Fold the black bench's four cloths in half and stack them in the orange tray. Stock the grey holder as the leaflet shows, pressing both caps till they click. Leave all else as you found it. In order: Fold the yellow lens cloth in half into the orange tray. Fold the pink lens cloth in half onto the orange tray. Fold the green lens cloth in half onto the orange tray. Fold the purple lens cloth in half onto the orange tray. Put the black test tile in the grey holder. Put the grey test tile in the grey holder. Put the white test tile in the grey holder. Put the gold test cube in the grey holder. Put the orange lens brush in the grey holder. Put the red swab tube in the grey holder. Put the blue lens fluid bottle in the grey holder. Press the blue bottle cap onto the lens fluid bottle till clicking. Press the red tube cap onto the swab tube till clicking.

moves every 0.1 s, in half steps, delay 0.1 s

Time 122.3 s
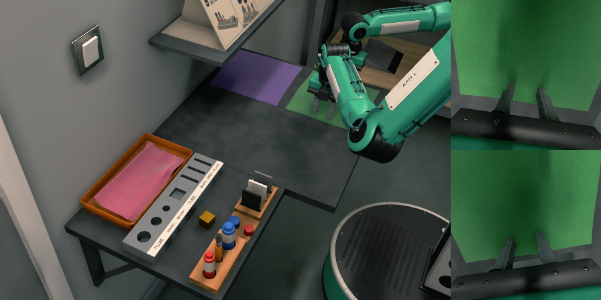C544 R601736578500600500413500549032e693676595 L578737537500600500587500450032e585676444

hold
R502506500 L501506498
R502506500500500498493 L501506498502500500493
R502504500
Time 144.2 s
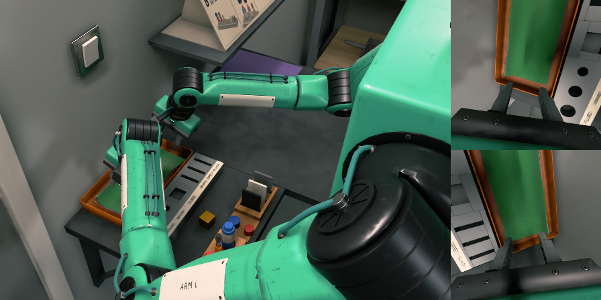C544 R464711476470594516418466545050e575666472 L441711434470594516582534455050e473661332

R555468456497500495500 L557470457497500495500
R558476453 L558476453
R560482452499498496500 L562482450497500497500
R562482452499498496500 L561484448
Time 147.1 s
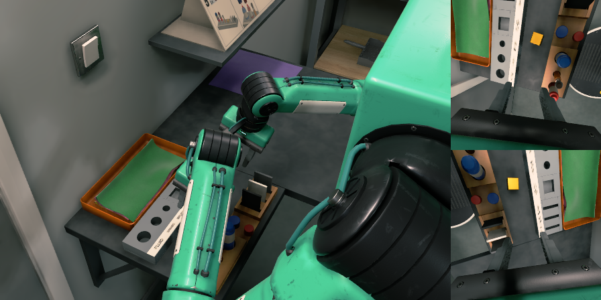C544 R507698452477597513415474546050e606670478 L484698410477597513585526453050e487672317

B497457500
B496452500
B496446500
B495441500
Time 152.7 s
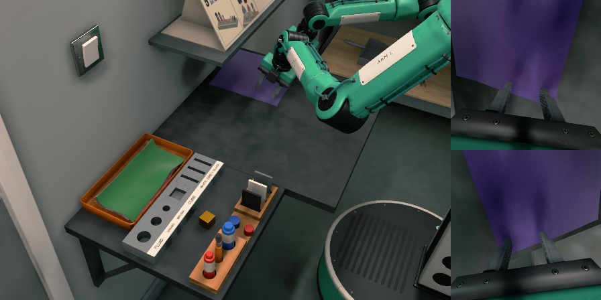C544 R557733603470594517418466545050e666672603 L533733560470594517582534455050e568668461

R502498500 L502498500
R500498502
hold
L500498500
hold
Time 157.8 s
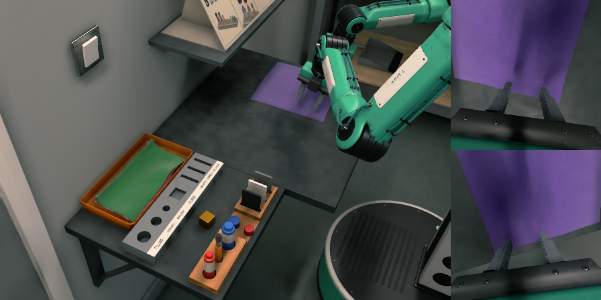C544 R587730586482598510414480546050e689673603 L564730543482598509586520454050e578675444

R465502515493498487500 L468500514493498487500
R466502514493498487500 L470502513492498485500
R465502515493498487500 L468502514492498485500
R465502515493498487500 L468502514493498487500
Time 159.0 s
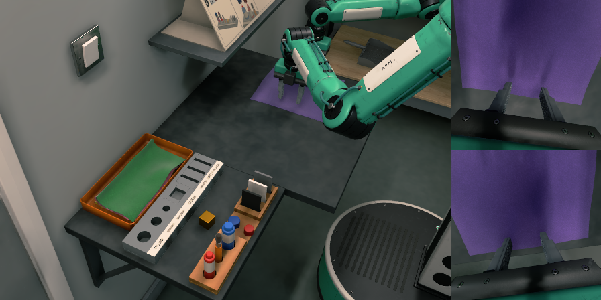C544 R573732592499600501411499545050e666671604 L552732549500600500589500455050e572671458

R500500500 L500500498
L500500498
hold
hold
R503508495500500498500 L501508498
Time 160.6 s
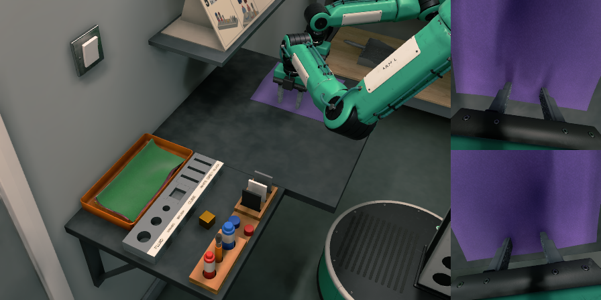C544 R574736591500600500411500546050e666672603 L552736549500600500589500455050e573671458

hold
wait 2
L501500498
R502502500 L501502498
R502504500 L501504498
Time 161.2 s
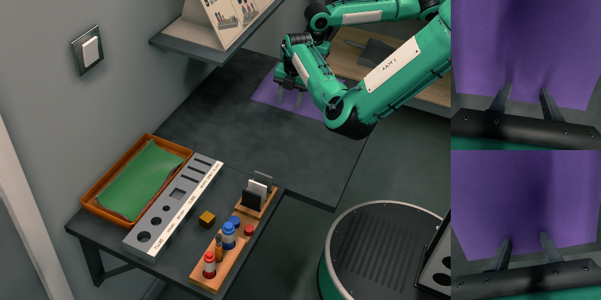C544 R574736591500600500411500546050e666672603 L552736549500600501589500455050e573671458

R501504498 L500506500
R500504498 L500506500
R500506498 L501506498
R501506498 L502506500500500500500
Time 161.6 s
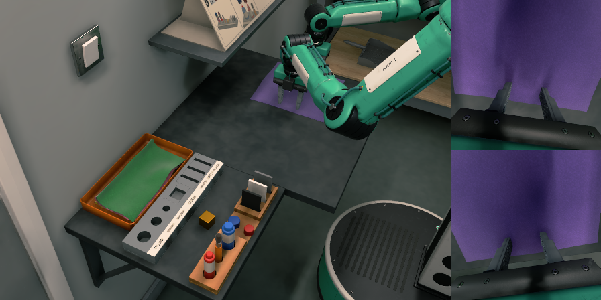C544 R574736591500600500411500546050e666672602 L552737549500600500589500454050e573671458

hold
hold
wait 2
L502504500
R501504498498498500493 L502504500502500500493
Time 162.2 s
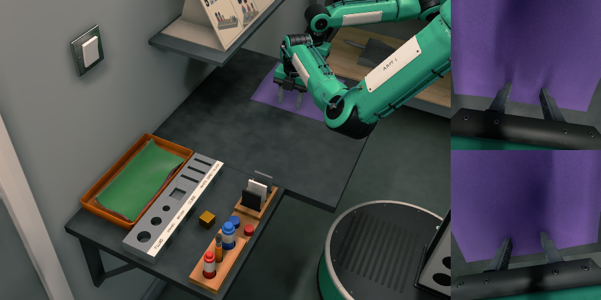C544 R574736591500600500411500546050e666672602 L552737549500600500589500454050e573671459

hold
R501504498500500498500
L500506498500500500500
R501506498500500500494 L500504498500500500493
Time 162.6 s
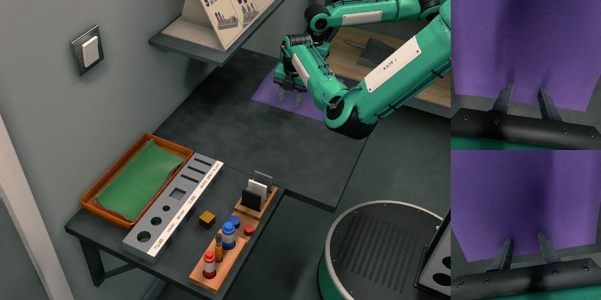C544 R574736591500600500411500545044e666672602 L552737549500600500589500454044e573671459

hold
L501506498
hold
R503504497500500498493 L501506498500500500493
hold
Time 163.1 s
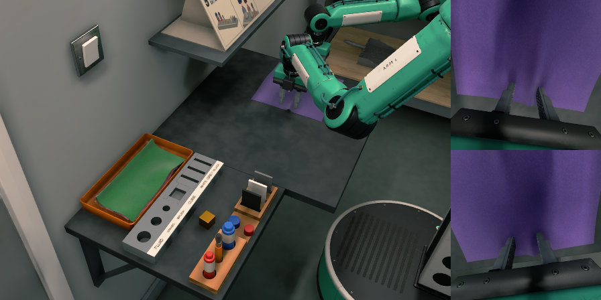C544 R574736591500600500411500545033e666672602 L552737549500600500589500454032e573671459

hold
R503506497 L501504498
R504506499500500500493 L501504498500500500493
L501506498
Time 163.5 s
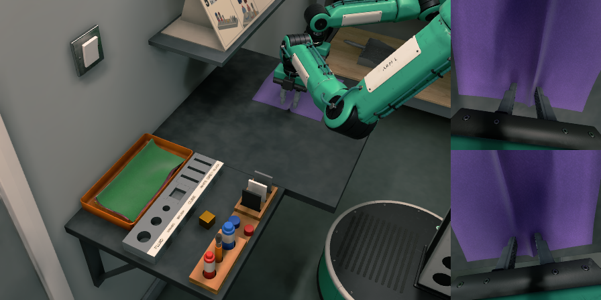C544 R574736591500600500411500545026e666672602 L552737549500600500589500454026e573671459

hold
hold
R504506499500500498493 L501506498500500500493
hold
hold
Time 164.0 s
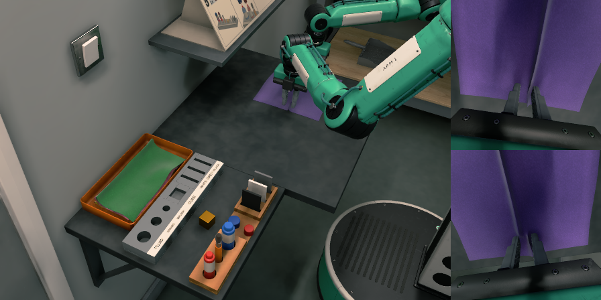C544 R574736591500600500411500545020e666672602 L552737549500600500589500454020e573671459

hold
R504506499500500500493 L501504498500500500493
hold
L501506498
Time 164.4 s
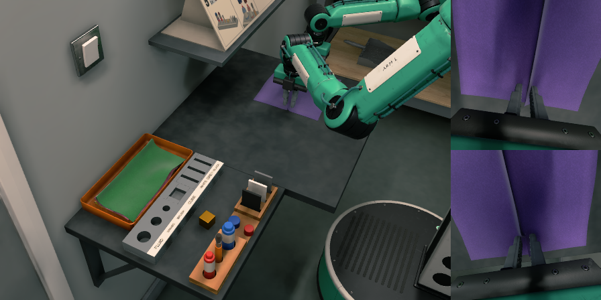C544 R574736591499600500411500545014e666672602 L552737549500600500589500454014e573671459

hold
R504506499500500498493 L501506498500498500493
R502506500500500498493 L501506498500498500493
R502506500500500498495 L500506498500500500500
hold
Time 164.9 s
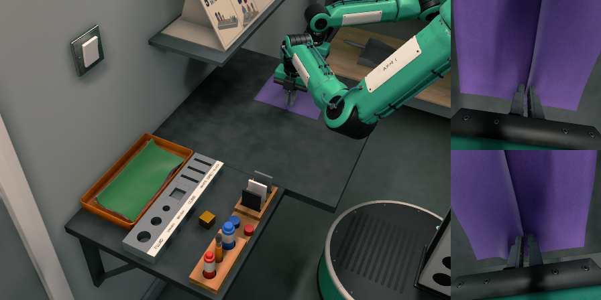C544 R574736591500600500411500545009e666672602 L553737549500600500589500455007e573671459

hold
hold
L500504498
hold
hold
L500506498
hold
hold
hold
hold
hold
hold
hold
L500504498
hold
hold
L500506498
hold
hold
hold
hold
hold
hold
hold
L500504498
hold
L500506498
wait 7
L500504498
hold
L498506499
hold
hold
hold
hold
L500504498
hold
hold
L500506498
hold
hold
hold
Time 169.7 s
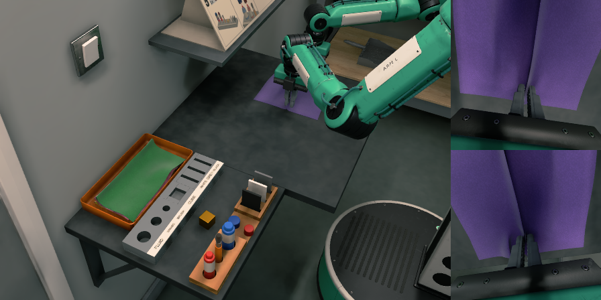C544 R574736591500600499411500545006e666672602 L553737549500600500589500454007e573671459

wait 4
R504504499500500500503 L500504498
R504502499500500500510 L500502498
L500500498
R502498500
R502488500 L498498499500500500495
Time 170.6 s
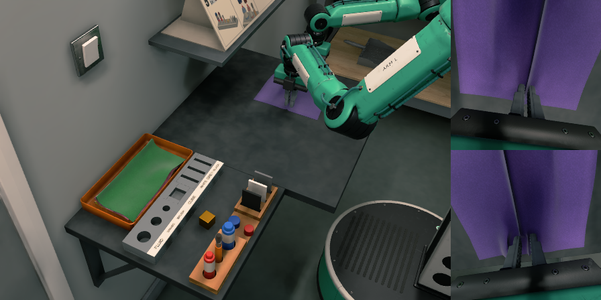C544 R574736591500600499411500545016e666672603 L553737549500600500589500454006e573671459

R501478498502500500504
R501472498 L500496498
R503474497500500500510
R507482496
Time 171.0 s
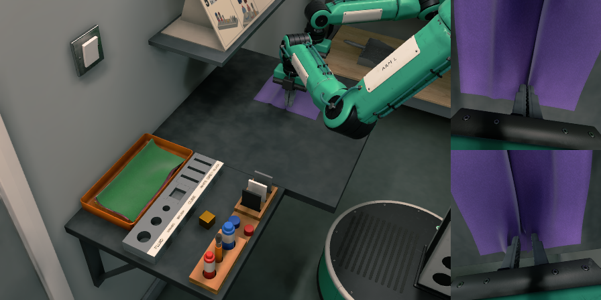C544 R574733591500600500411500545020e667672603 L552737549500600500589500454002e573671459

R511494493500500500511
R515500492
R515498492500500500511
R515498492
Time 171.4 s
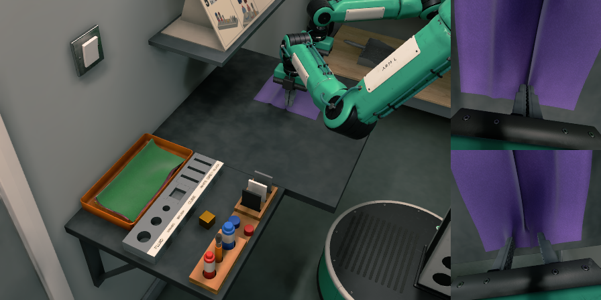C544 R576731590500600500411500545041e668672604 L552736549500600500589500454002e573671459

R512498491
R509500494
hold
hold
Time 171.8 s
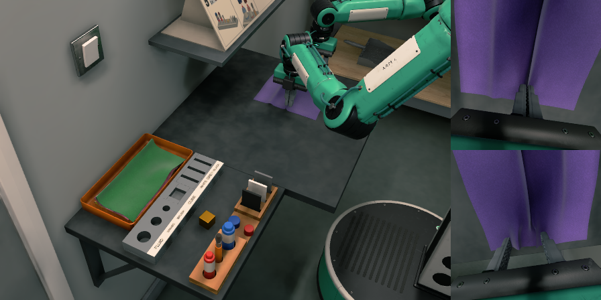C544 R578731589500600500411500545052e670672604 L552736549500600500589500454002e573671459

hold
R501508498
R501516498
R501522498
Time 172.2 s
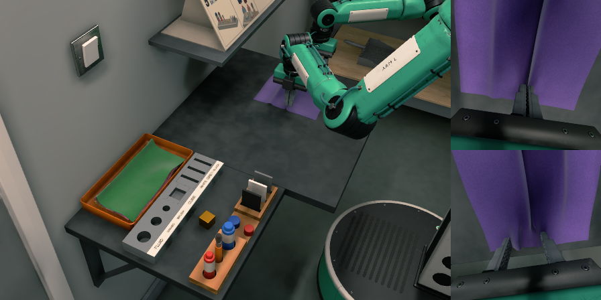C544 R578732589500600500411500545052e670672604 L552736549500600500589500454002e573671459

R501520498
R502512500
hold
hold
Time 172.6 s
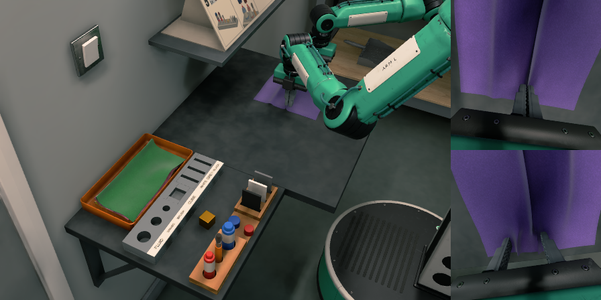C544 R578736589500600500411500545052e670673603 L552736549500600500589500454002e573671459

hold
R501500498
hold
R501502498
R501502498
R501504498
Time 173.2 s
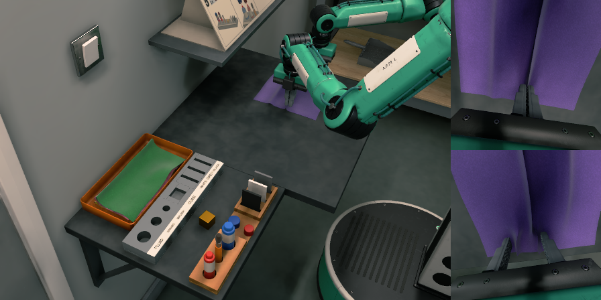C544 R578736589500600500411500545052e670673603 L552736549500600500589500454002e573671459

hold
R502502500500500500511
hold
R502500500
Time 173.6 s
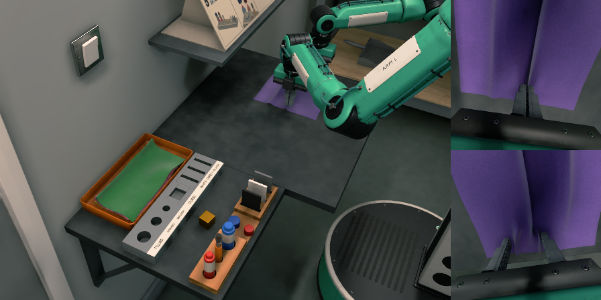C544 R578736589500600500411500545063e671673603 L552736549500600500589500454002e573671459

R502498500
R502498500500500500511
hold
R500500498
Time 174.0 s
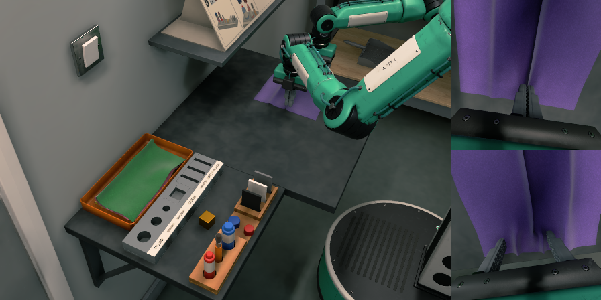C544 R578736589500600500411500545074e671673603 L552736549500600500589500454002e573671459

R500502498
R501502498500500500511
hold
hold
hold
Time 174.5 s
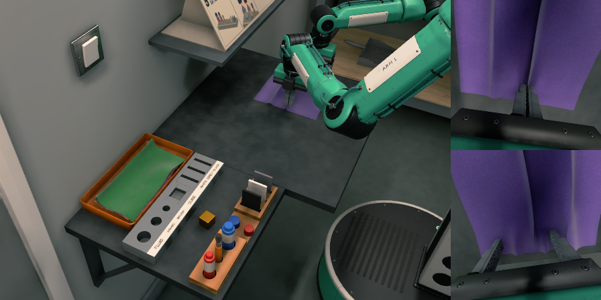C544 R578736589500600500411500545084e671673603 L552736549500600500589500454002e573671459

R502502500500500498512
hold
R500502500
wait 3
R500492500500500500500
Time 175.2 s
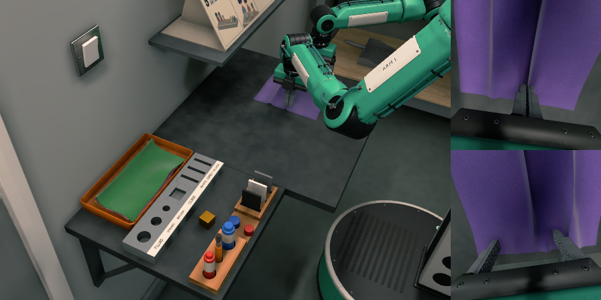C544 R579736589500600500411500545095e670673603 L552736549500600500589500454002e573671459

R500484500
R500478498
R501478498500500500487
R498484499
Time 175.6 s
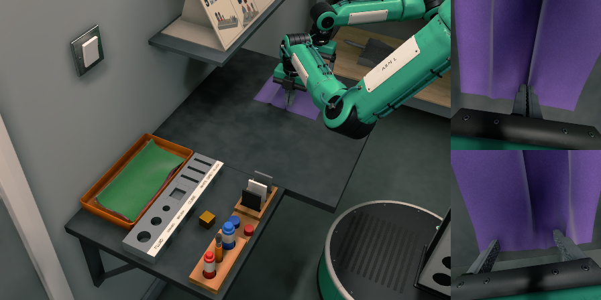C544 R578733589500600500411500545083e671672604 L552736549500600500589500454002e573671459

R492492502500500500486
R490496500
R490498500500500500487
R490496502
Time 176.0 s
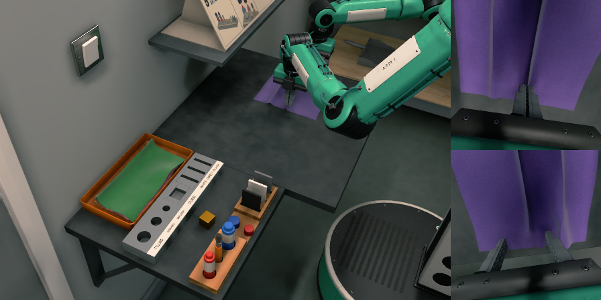C544 R577732590500600500411500545059e669672604 L552736549500600500589500454002e573671459

R490496502
R494496501
hold
hold
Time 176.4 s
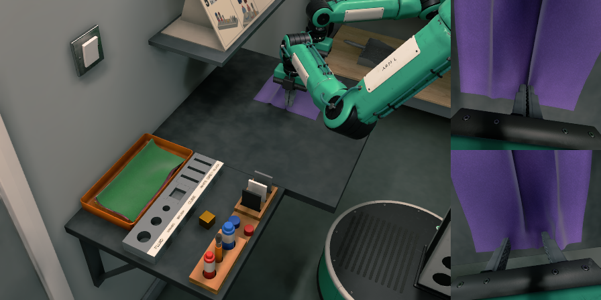C544 R575732590500600500411500545056e667672604 L552736549500600500589500454002e573671459

hold
R495508503502502500497
R487516507
R489520505
R496516501
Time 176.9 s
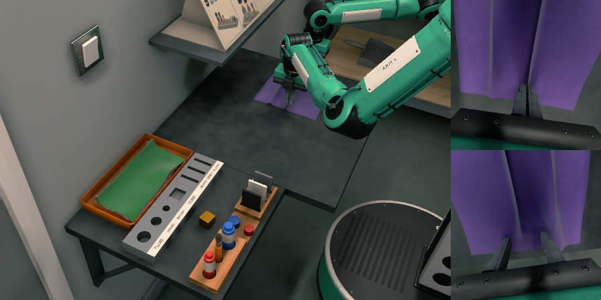C544 R573735591501600500411500546053e665672603 L552736549500600500589500454002e573671459

hold
hold
hold
hold
R502500500
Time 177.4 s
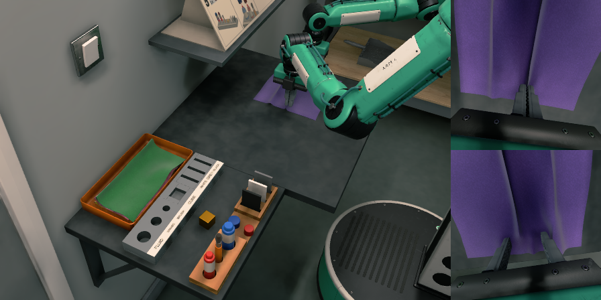C544 R573736591500600500411500546053e665672603 L552736549500600500589500454002e573671459

R502502500
R501504498
R501504498
R501504498
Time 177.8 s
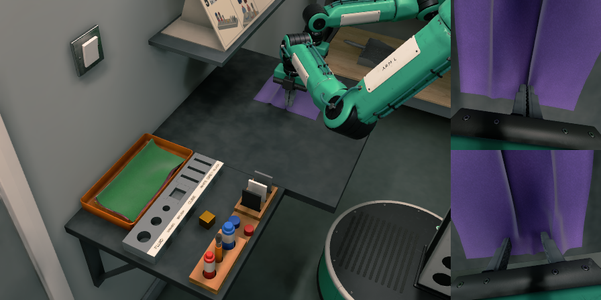C544 R573736592500600501411500546053e665672603 L552736549500600500589500454002e573671459

hold
hold
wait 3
R501504498500500500492
hold
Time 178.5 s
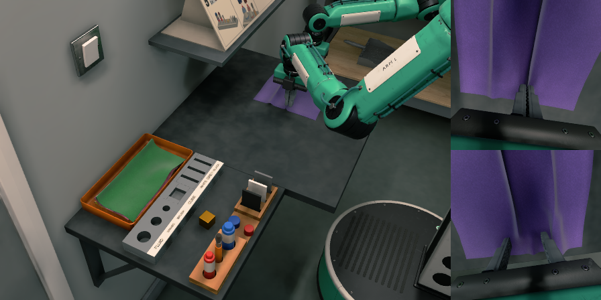C544 R573736592500600501411500546053e665672603 L552736549500600500589500454002e573671459

hold
hold
R501504498500500500490
R501504498500500500490
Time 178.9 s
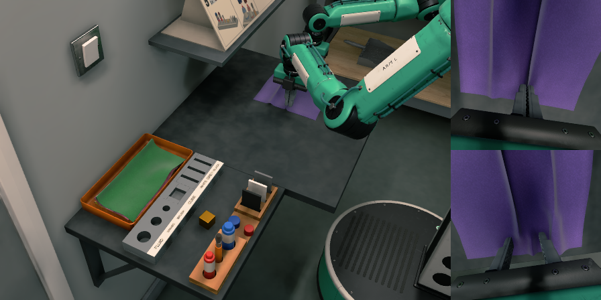C544 R573736592500600501411500546038e665672603 L552736549500600500589500454002e573671459

hold
hold
R501504498500500500492
hold
hold
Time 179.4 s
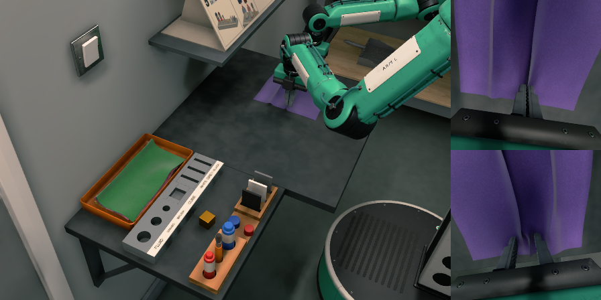C544 R573736591500600501411500546030e665672603 L552736549500600500589500454002e573671459

hold
R503504497500500500490
R503504497500500500490
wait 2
R502504500500500498494
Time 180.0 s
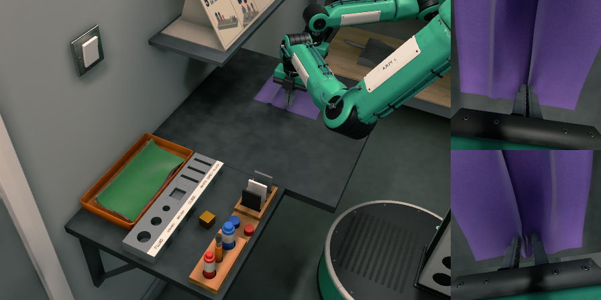C544 R573736591500600501411499546021e665672603 L552736549500600500589500454002e573671459

hold
hold
R503504497
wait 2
R503504497500500500492
